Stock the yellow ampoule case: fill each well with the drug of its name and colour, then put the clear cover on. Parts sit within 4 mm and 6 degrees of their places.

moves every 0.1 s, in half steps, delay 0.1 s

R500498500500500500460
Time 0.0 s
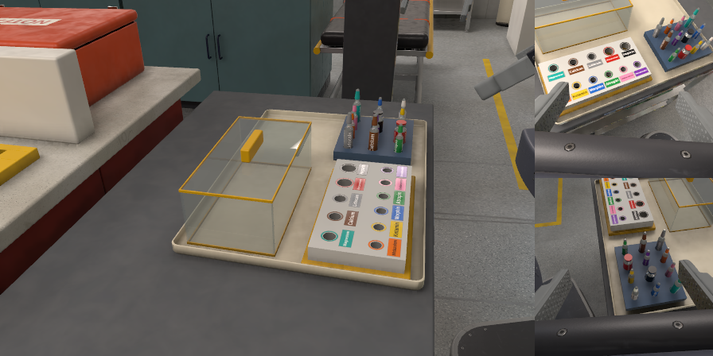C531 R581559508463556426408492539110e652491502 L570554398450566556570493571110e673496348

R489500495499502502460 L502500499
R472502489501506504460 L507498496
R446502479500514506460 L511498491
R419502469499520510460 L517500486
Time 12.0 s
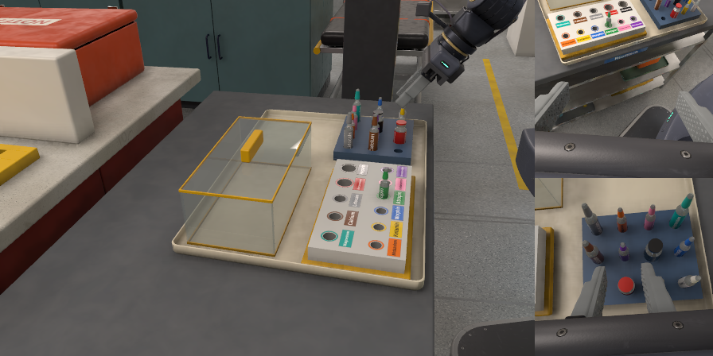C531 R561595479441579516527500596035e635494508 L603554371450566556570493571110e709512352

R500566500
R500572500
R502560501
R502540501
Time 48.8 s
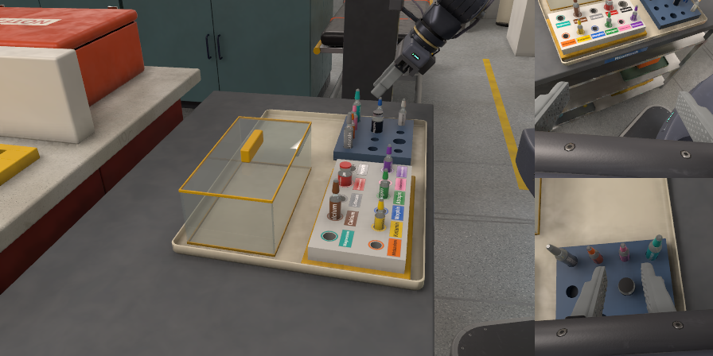C531 R551594493441579517527500596035e637494509 L603554371450566556570493571110e709512352

R502544501
R502566501
R502572501e422526516
R500560500
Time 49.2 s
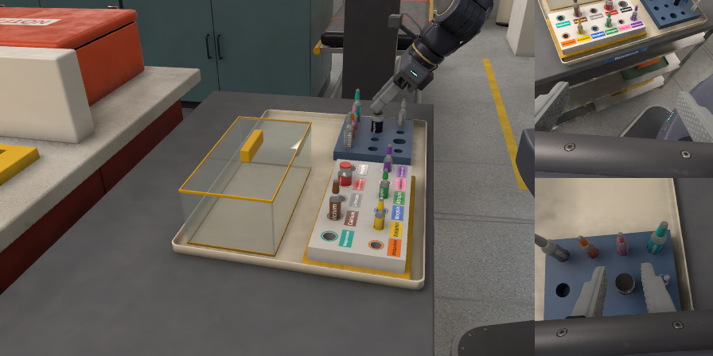C531 R552606493442579517527500596035e624497511 L603554371450566556570493571110e709512352

R500540500
R501518498
hold
R502498501
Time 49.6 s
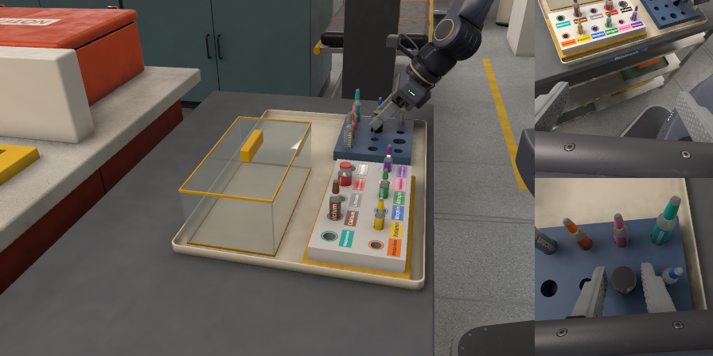C531 R552612493441579517527500596035e618500512 L603554371450566556570493571110e709512352

R502498501500500500485
hold
R500500500
hold
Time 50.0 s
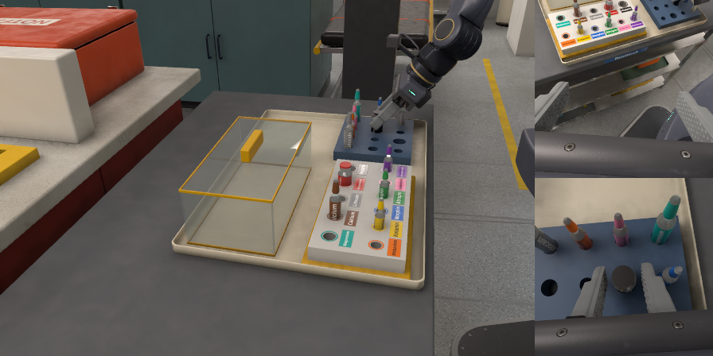C531 R552612493442579517527500596028e618500512 L603554371450566556570493571110e709512352

hold
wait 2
R501500502500500500496
hold
hold
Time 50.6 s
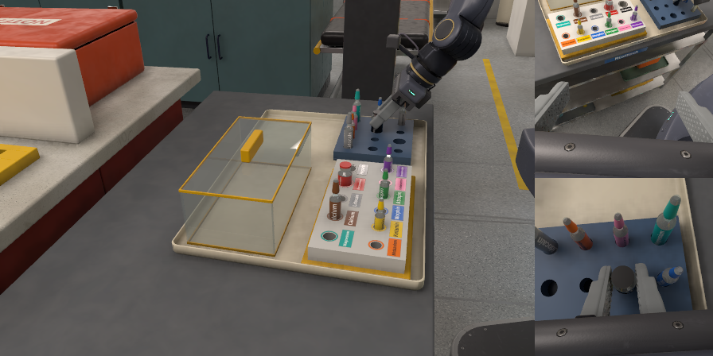C531 R552612493441579516527500596023e618500512 L603554371450566556570493571110e709512352

R500500500
R500496500
R500484500
R501466498
R498444493500498500500
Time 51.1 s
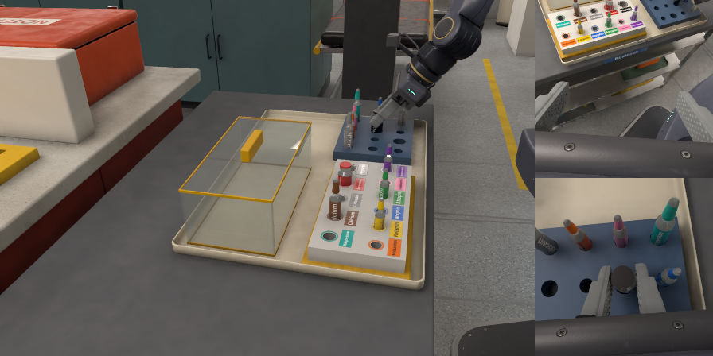C531 R551610493442579517527500596023e620499512 L603554371450566556570493571110e709512352

R493430483500496500500
R480444450500490500500
R464468420500482500500
R458488406500480500500
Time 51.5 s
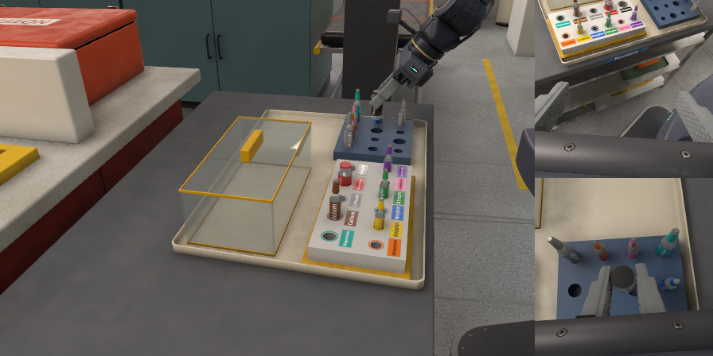C531 R549598488441579515524500597023e629495509 L603554371450566556570493571110e709512352

R456494403500480500500
R458496406500480500500
R458498404499478502500
R459500408499480502500
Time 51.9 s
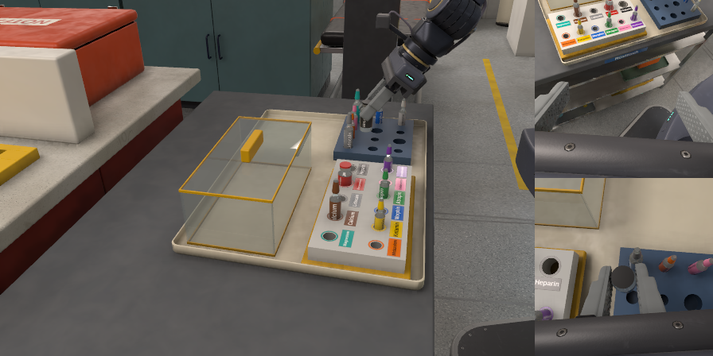C531 R540596467440580506509499600023e616498506 L603554371450566556570493571110e709512352

R462502411498482499500
R467508423498482499500
R474512440499486502500
R484516464499492502500
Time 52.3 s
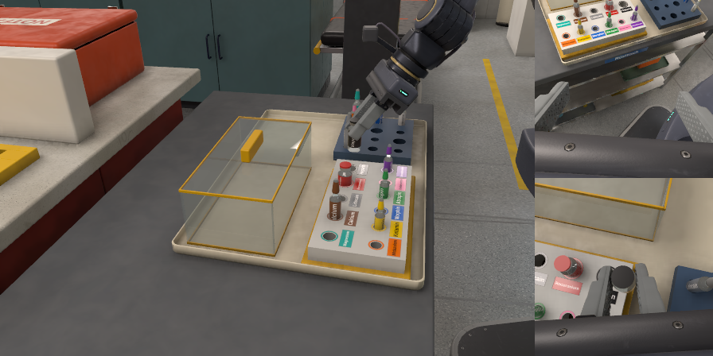C531 R532597448440580497495500600023e603503500 L603554371450566556570493571110e709512352

R494516484
R499512496500498500500
hold
hold
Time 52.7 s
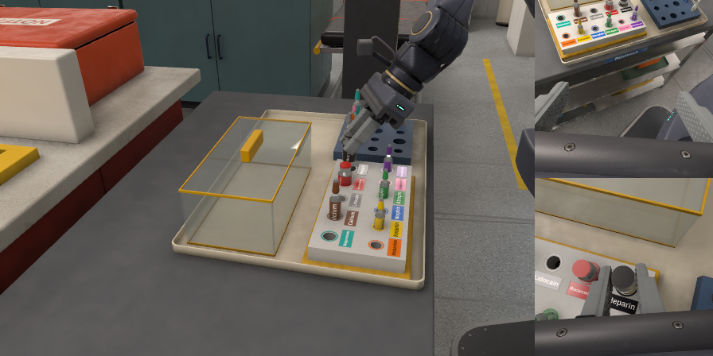C531 R529601443439579495491500600023e598505497 L603554371450566556570493571110e709512352

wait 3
R503498503
hold
hold
R502498501
